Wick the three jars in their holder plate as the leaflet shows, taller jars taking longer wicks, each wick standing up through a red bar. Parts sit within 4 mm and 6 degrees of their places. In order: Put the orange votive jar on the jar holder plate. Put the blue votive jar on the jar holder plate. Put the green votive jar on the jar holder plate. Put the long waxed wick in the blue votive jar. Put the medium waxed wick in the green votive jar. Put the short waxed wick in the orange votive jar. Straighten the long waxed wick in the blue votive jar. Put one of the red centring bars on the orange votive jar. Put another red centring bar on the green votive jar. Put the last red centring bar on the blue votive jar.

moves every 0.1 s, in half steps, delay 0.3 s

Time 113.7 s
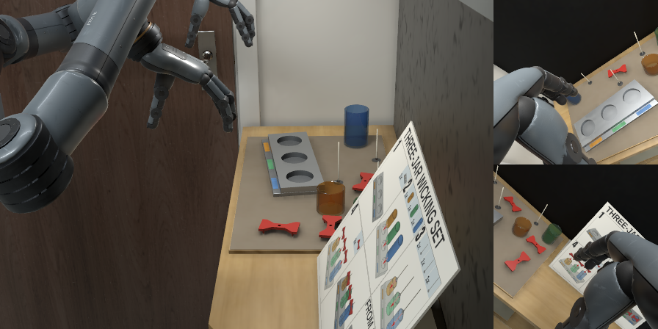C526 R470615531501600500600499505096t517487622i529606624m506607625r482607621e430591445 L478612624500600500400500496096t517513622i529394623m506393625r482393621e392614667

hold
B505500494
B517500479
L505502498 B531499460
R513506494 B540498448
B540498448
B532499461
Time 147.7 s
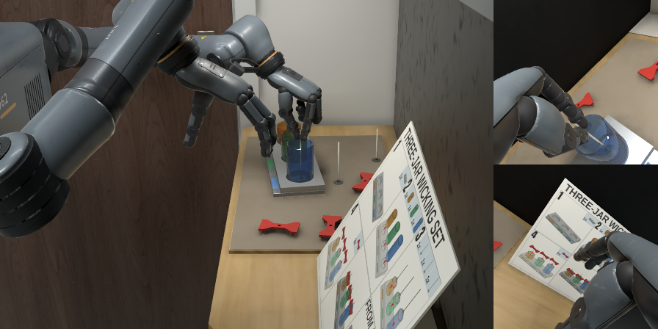C526 R486615510501600500599499488096t517487622i529606623m506607625r482607621e431591431 L517656603505600493405507530000t517463624i524449625m506456571r487459563e417625662

L500504500t500501500i500501500
Li500499500
Lt500502500i500498500
Lt500502500i500496500
L500498500t501502500i501492501
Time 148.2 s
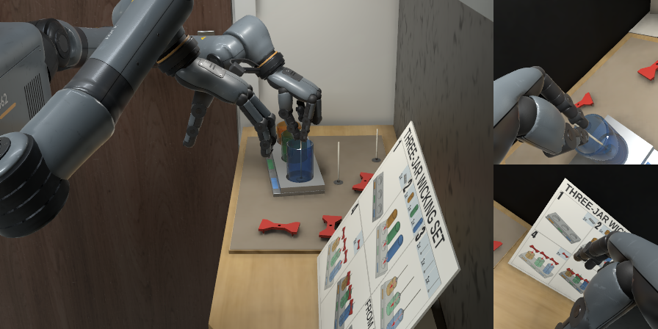C526 R486615510501600500599499488096t517487622i529606623m506607625r482607621e431591431 L517656603505600493405507530000t517463624i524449625m506456571r487459563e417625662

L500486500t501508500i502484500m500500501r500500501
L503468499i501484500m500500502r500500502
L513454501t500504500i501490499m500500503r500500503
L527452502501500503500i500497500
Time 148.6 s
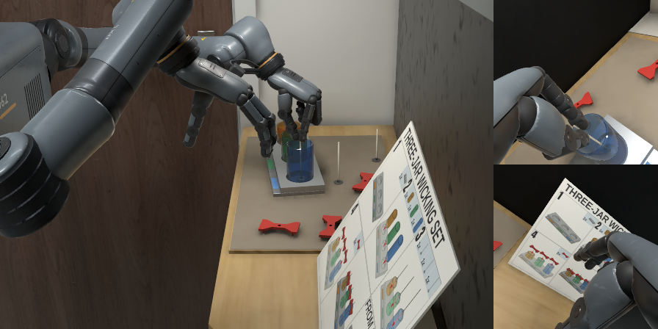C526 R486615510501600500599499488096t517487622i529606623m506607625r482607621e431591431 L517656603505600493405506530000t517466624i524449625m506456571r487459563e417625662

L549482501505500504500i500501500
L566516501507500505500
L567538504507500505500
L557540502505500504500
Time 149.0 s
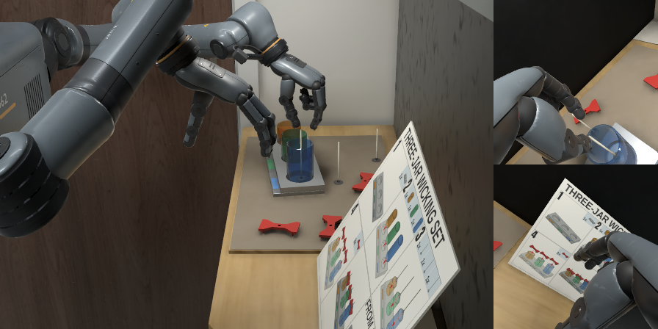C526 R485615510501600500599499488096t517487622i529606623m506607625r482607621e431591431 L520648603504600494405506530010t517472624i525434625m506456574r487459566e421622661

L538532502504498501500
L523520502504498500500
L510510502
hold
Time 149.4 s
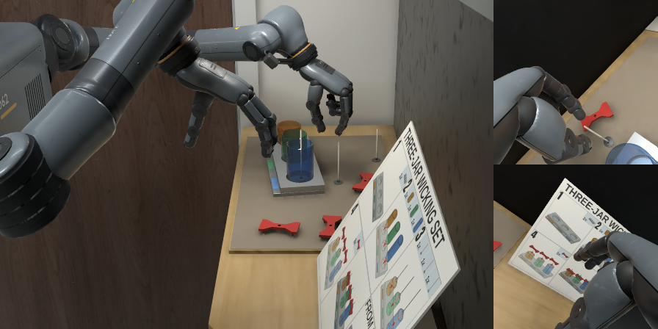C526 R486615510501600500599499488096t517487622i529606623m506607625r482607621e431591431 L533654604500600498405500531010t517472624i525436625m506456574r487459566e433624654

hold
hold
L500506500
L501514498
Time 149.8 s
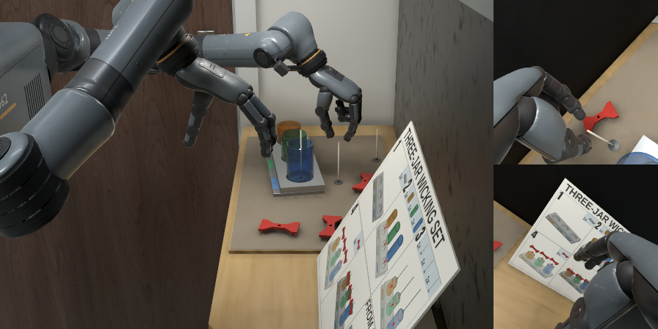C526 R486615510501600500599499488096t517487622i529606623m506607625r482607621e431591431 L536656604500600500405500530010t517472624i525436625m506456574r487459566e435626652

L501524498
L502526501
L500522500
L500516500
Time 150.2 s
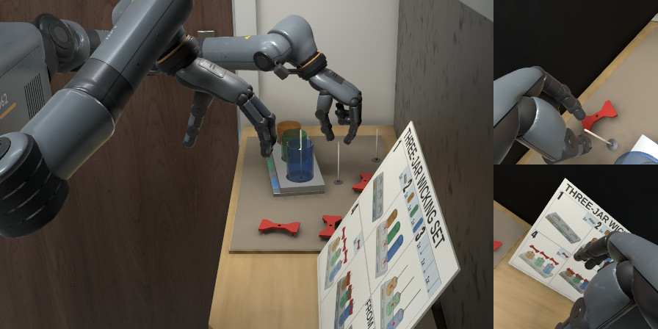C526 R486615510501600500599499488096t517487622i529606623m506607625r482607621e431591431 L537658604500600500405500530010t517472624i525436625m506456574r487459566e435626652

L500510500
hold
L498502499
hold
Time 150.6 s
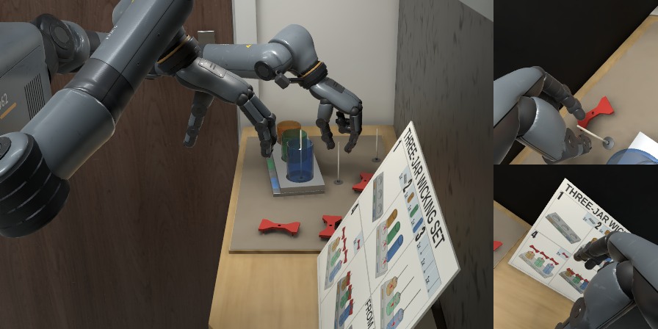C526 R486615510501600500599499488096t517487622i529606623m506607625r482607621e431591431 L537663604500600500405500530010t517472624i525436625m506456574r487459566e434628652

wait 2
Lt500494500i500506500
hold
Lt500494500i500506500
Lt500495500i500506500
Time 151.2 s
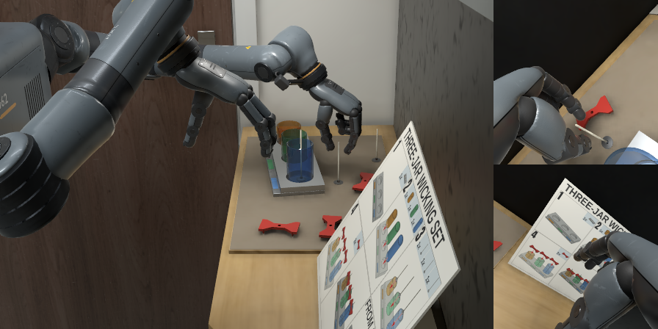C526 R486615510501600500599499488096t517487622i529606623m506607625r482607621e431591431 L537663604500600500405500530010t517472624i525436625m506456574r487459566e434628652

Lt500495500i500506500
Lt500495500i500507500
Lt500494499
Lt500497499i500505498
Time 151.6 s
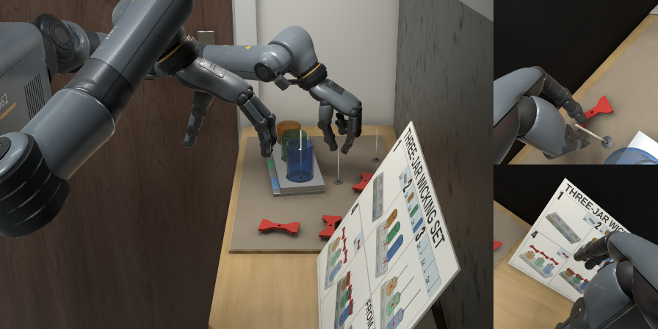C526 R486615510501600500599499488096t517487622i529606623m506607625r482607621e431591431 L537663604500600500405500530000t517465624i524443625m506456574r487459566e434628652

Lm500500498r500500498
Li500502499
Lm500500498r500500498
Lm500500498
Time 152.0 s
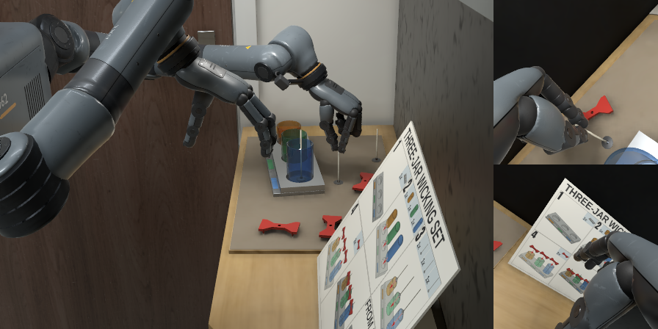C526 R486615510501600500599499488096t517487622i529606623m506607625r482607621e431591431 L537663604500600500405500530000t516462624i524449625m506456574r487459566e434628652

hold
hold
L499486502
L497468503
L489444511498496499500
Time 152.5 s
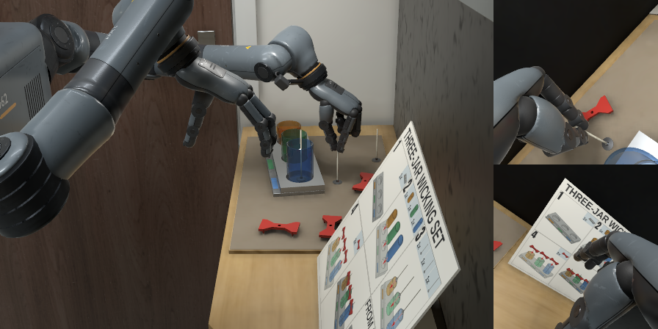C526 R486615510501600500599499488096t517487622i529606623m506607625r482607621e431591431 L537663604500600500405500530000t516464624i524451624m506456571r487459564e434628652

L477426521498490499500
L460424538497482497500
L446434552497476497500
L437450559497472497500
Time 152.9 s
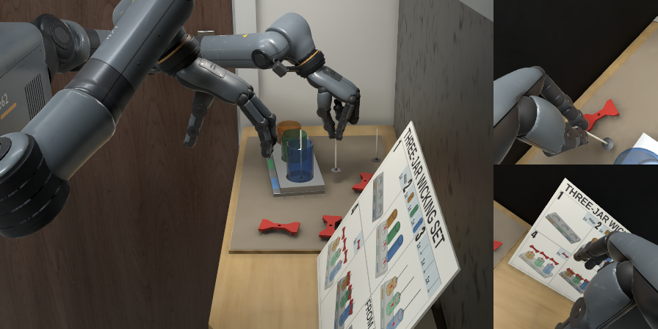C526 R486615510501600500599499488096t517487622i529606623m506607625r482607621e431591431 L535655606500600499404501528000t516464624i524451624m506456571r487459564e434626653

L436464561497472497500
L443478553497474497500
L453490544499480497500
L470502529500486500500e462494511
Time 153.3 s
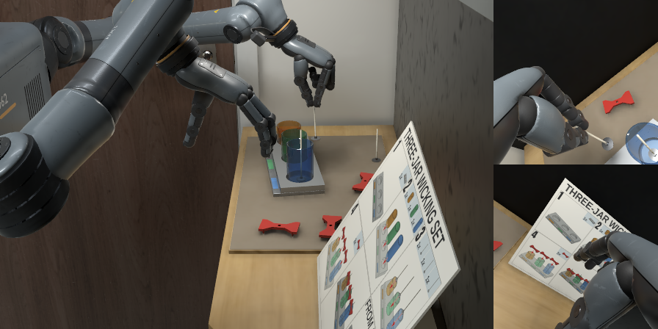C526 R486615510501600500599499488096t517487622i529606623m506607625r482607621e431591431 L524642617504600497401504510000t516464624i524451624m506456571r487459564e422618661

L485510518500492500500
L495508509500496500500
hold
hold
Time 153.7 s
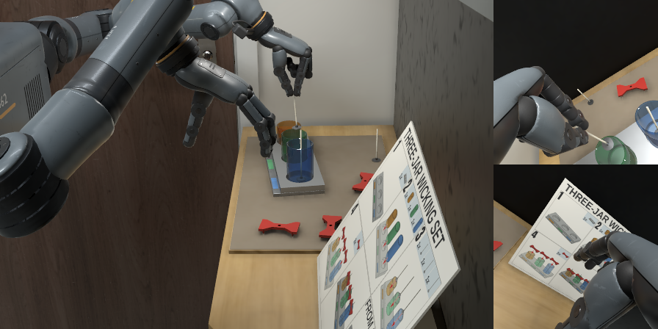C526 R485615510501600500599499488096t517487622i529606623m506607625r482607621e431591431 L515640625507600497400506497000t516464624i524451624m506456571r487459564e410616666

hold
L502512501503500508500
L504528500506500513500
L504542500505500510500
L503548499
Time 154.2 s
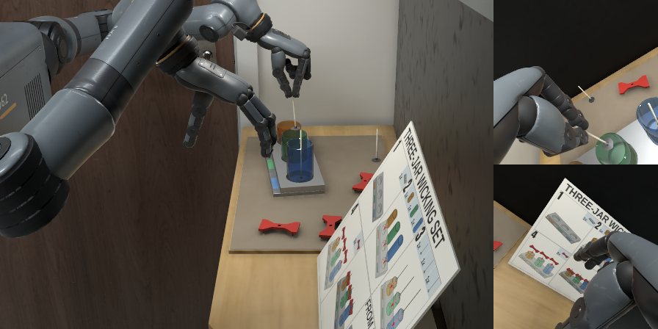C526 R486615510501600500599499488096t517487622i529606623m506607625r482607621e431591431 L515641625507600497400506496000t516464624i524451624m506456571r487459564e408617666

L500550500
L499550502
L500544500
L501536498
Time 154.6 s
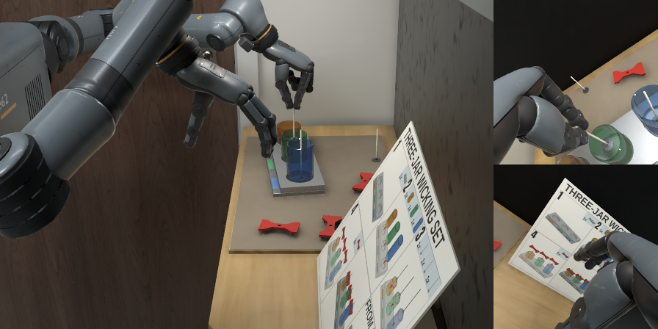C526 R486615510501600500599499488096t517487622i529606623m506607625r482607621e431591431 L515649625500600500400500496000t516464624i524451624m506456571r487459564e411616666

L500524500
L498514499
hold
hold
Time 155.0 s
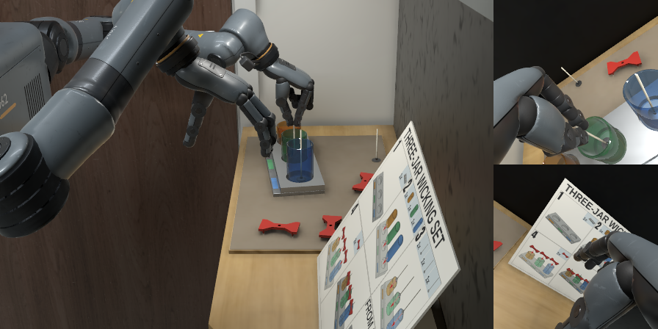C526 R486615510501600500599499488096t517487622i529606623m506607625r482607621e431591431 L515658625500600500400500496000t516464624i524451624m506456571r487459564e410620665

hold
hold
L500502500t501498499
Lt501500500
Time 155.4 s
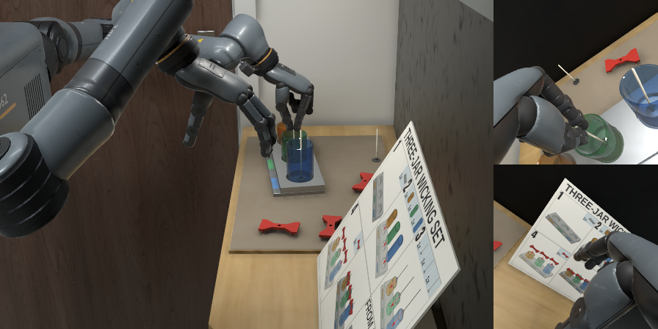C526 R486615510501600500599499488096t517487622i529606623m506607625r482607621e431591431 L515660625500600500400500496000t516464624i524451624m506456571r487459564e410621665

L500502500t500501500i500499501
Lt500501500i500497501
Lt500502500i500496501
L500498500t500503500i500497501
L500486500t501507500i501489501m500500501r500500501
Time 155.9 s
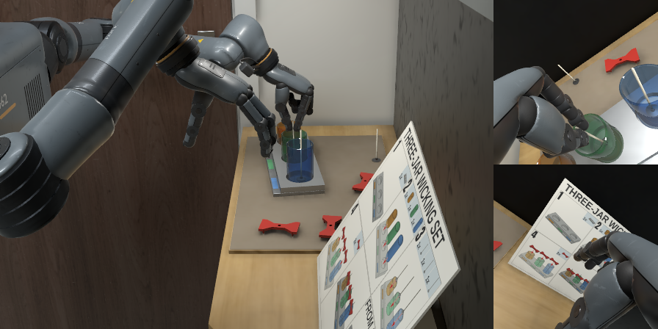C526 R486615510501600500599499488096t517487622i529606623m506607625r482607621e431591431 L515660625500600500400500496000t516466624i524450625m506456571r487459564e410621665

L504468501t501508500i501486501m500500503r500500502
L516446502t501504500i501489500
L533436502t500500499i500496499m500500502
L562454505m500500501r500500501
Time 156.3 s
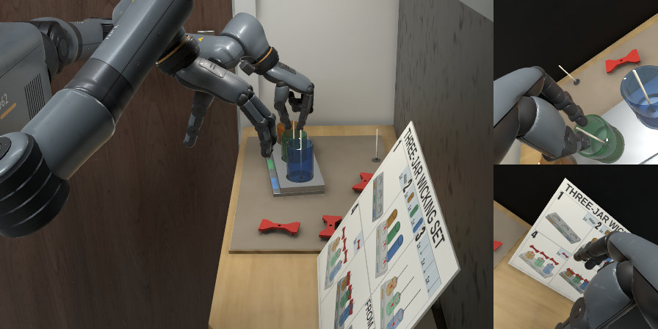C526 R486615510501600500599499488096t517487622i529606623m506607625r482607621e431591431 L515659625500600500400500496005t516470624i524443626m506456572r487459565e410621665

L588482506m500500501
L600510506
L600532508
L598542507
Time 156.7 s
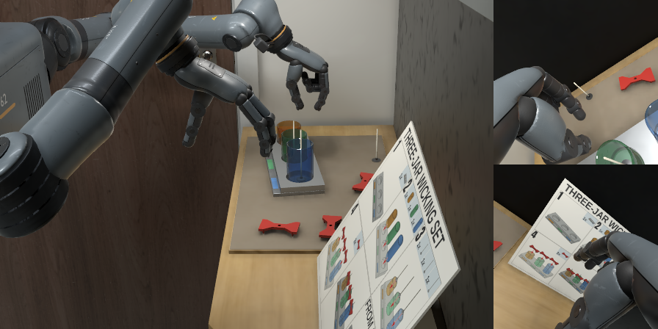C526 R485615510501600500599499488096t517487622i529606623m506607625r482607621e431591431 L525648626500600500400500496009t517472623i525436625m506456574r487459566e418617663

L592544505
L580540505
L564532505
L544522504
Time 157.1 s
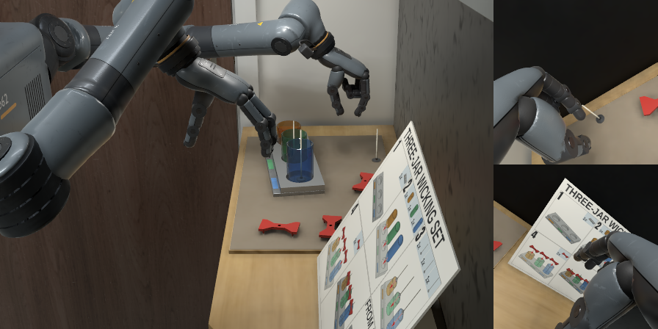C526 R486615510501600500599499488096t517487622i529606623m506607625r482607621e431591431 L546654628499600500400499496009t517472623i525436625m506456575r487459567e435622654

L527514502
L513508501
hold
hold
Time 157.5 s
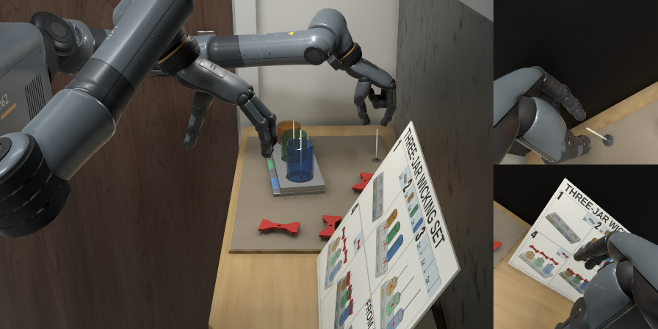C526 R486615510501600500599499488096t517487622i529606623m506607625r482607621e431591431 L559661629499600500400499496009t517472623i525436625m506456575r487459567e446624644

hold
hold
hold
L500508500t500499500i500501499
L499516502t501498500i500504499m500500499r500500499
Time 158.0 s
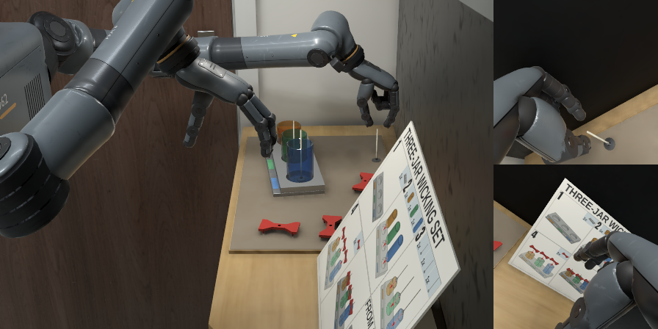C526 R486615510501600500599499488096t517487622i529606623m506607625r482607621e431591431 L560661629500600500400500496009t517472623i525436625m506456575r487459567e447624642

L499522502t500499500i500503500m500500501r500501500
L500524500t500499500i500501500m500501500
L498522499t500498500i500501500m500500499r500500499
L498516499t500501500i500501500m500500499r500499500
L500508500t500499500i500502500m500500499r500500499
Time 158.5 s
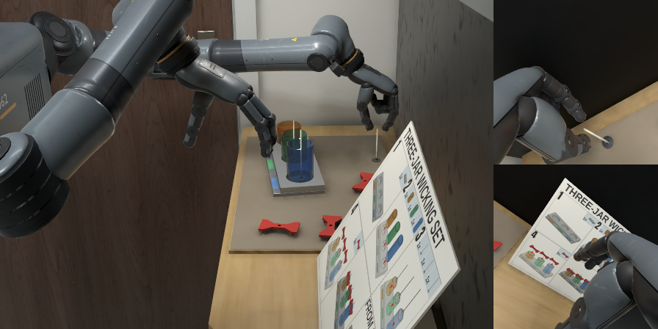C526 R486615510501600500599499488096t517487622i529606623m506607625r482607621e431591431 L560664629500600500400500496007t517470623i525439625m506456575r487460566e447626642

L500504500i500499500m500500501r500500501
L500502500t500498500i500501500m500499500r500501500
Li500499500m500500501r500500501
hold
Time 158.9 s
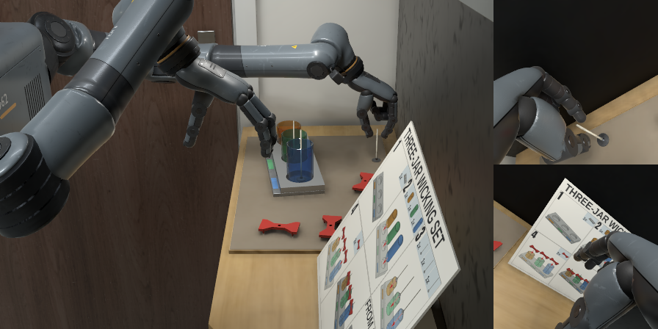C526 R486615510501600500599499488096t517487622i529606623m506607625r482607621e431591431 L560668629500600500400500496006t517470623i525440625m506456574r487459566e447627642

hold
Lt500496500i500504500
hold
Lt500496500i500504500
Lt500496500i500504500
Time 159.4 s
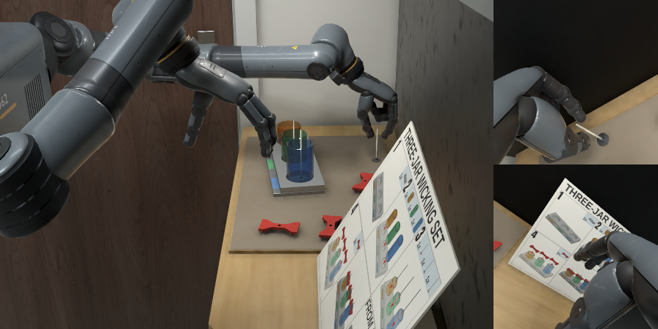C526 R486615510501600500599499488096t517487622i529606623m506607625r482607621e431591431 L560668629500600500400500496004t517468623i525439625m506456575r487460567e447627642

Lt500496500i500504500
Lt500496500i500505500
Lt500496500i500504500
Lt500499499i500502499
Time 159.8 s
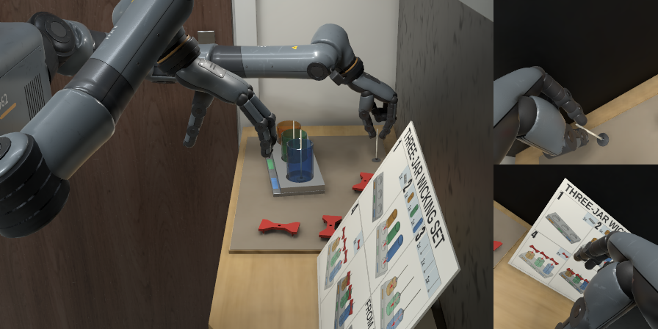C526 R486615510501600500599499488096t517487622i529606623m506607625r482607621e431591431 L560668629500600500400500496000t517463623i524445625m506456575r487460567e447627642

Lt501498499m500500498r500500498
Li500502499m500500497r500500497
Lt501497499i500503499
Lm500500498
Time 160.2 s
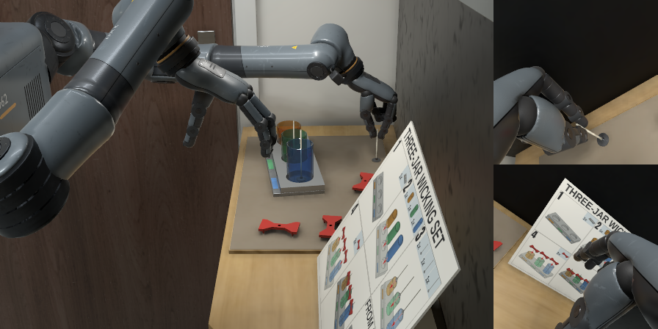C526 R486615510501600500599499488096t517487622i529606623m506607625r482607621e431591431 L560668629500600500400500496000t517462624i524447625m506456575r487460567e447627642

hold
hold
L493490502500498500500
L481478506500492500500
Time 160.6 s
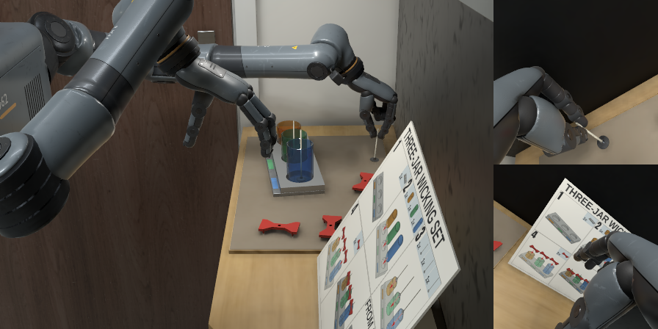C526 R486615510501600500599499488096t517487622i529606623m506607625r482607621e431591431 L560668629500600500400500496000t517461623i524447625m506456572r487460564e447627642

L462468516499484497500
L444464524499476497500
L429464529499472497500e441486553
L425466529499470497500
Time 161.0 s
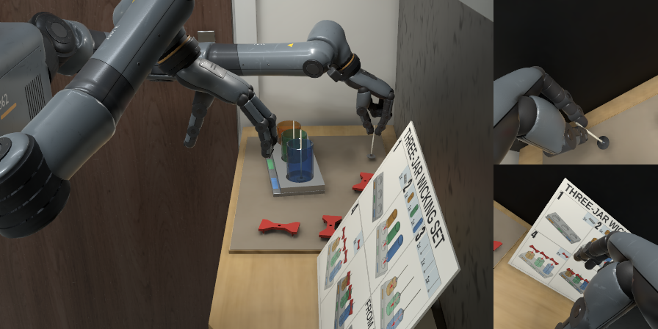C526 R486615510501600500599499488096t517487622i529606623m506607625r482607621e431591431 L557665630500600500400500492000t517461623i524447625m506456571r487460564e445627643

L424468531499468497500
L424470531500468500500
L424470531500468500500
L423472528501468498500
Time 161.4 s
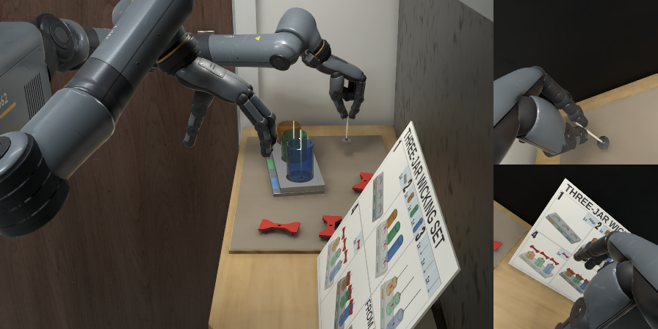C526 R486615510501600500599499488096t517487622i529606623m506607625r482607621e431591431 L542657636504600500404503471000t517461623i524447625m506456571r487460564e433625654

L423472528501468498500
L427476530500468500500e447476522
L437484525500472500500e455480517
L449492521500478500500
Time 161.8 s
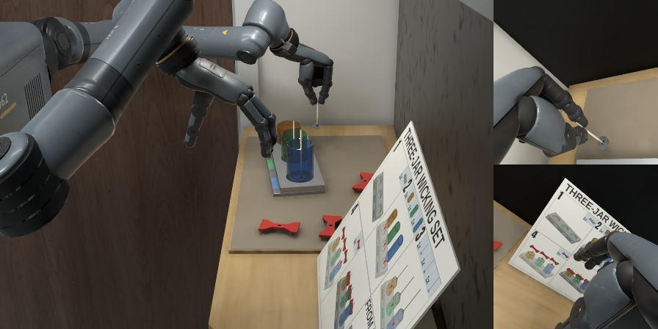C526 R486615510501600500599499488096t517487622i529606623m506607625r482607621e431591431 L526651642506600501414505449000t517461623i524447625m506456571r487460564e419621662

L467504513500486500500
L485512507500492500500
hold
L499504502
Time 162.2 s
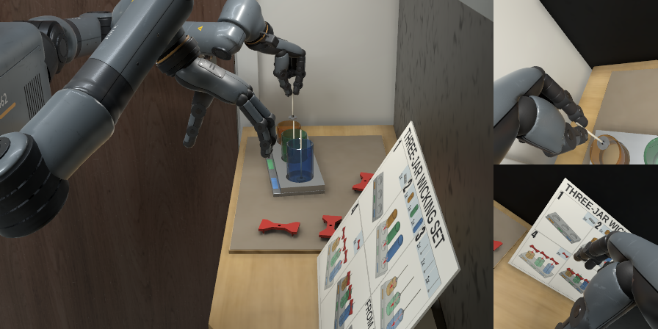C526 R485615510501600500599499488096t517487622i529606623m506607625r482607621e431591431 L513648647507600502425507434000t517461623i524447625m506456571r487460564e409617666

hold
hold
L497514501502500501500
L496530500503500499500
L497548501
